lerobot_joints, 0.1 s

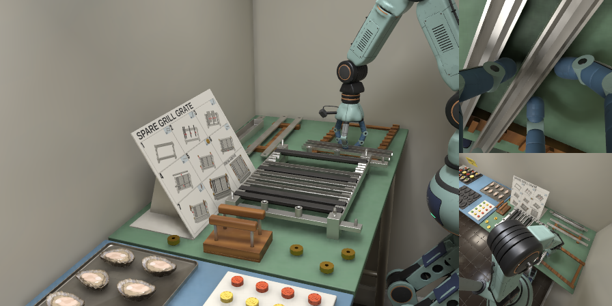R joints 32 12 130 15 32 65, 288 -176 31, 1 5 -100, -33 -94 -5, 40, tips 0 -28 146, 24 14 147, -24 14 147. Torso joints 230. Base. Camera 424 1450 664, 15 -91 -38, -99 -15 -4
{"j1.pos": 31.7, "j2.pos": 11.9, "j3.pos": 129.6, "j4.pos": 15.1, "j5.pos": 32.1, "j6.pos": 64.8, "grip.pos": 28, "thumb_x.pos": 0.0, "thumb_y.pos": -27.6, "thumb_z.pos": 146.2, "index_x.pos": 24.0, "index_y.pos": 13.8, "index_z.pos": 146.6, "middle_x.pos": -24.3, "middle_y.pos": 14.0, "middle_z.pos": 146.9, "t1.pos": 230.4, "forward.pos": 0.0, "left.pos": 0.0, "turn_left.pos": 0.0}

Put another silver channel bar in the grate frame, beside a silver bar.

{"j1.pos": 31.7, "j2.pos": 11.9, "j3.pos": 129.6, "j4.pos": 15.1, "j5.pos": 32.0, "j6.pos": 65.2, "grip.pos": 21, "thumb_x.pos": 0.0, "thumb_y.pos": -23.6, "thumb_z.pos": 147.2, "index_x.pos": 20.0, "index_y.pos": 11.8, "index_z.pos": 146.6, "middle_x.pos": -19.3, "middle_y.pos": 11.0, "middle_z.pos": 146.9, "t1.pos": 230.4, "forward.pos": 0.1, "left.pos": 0.0, "turn_left.pos": 0.0}
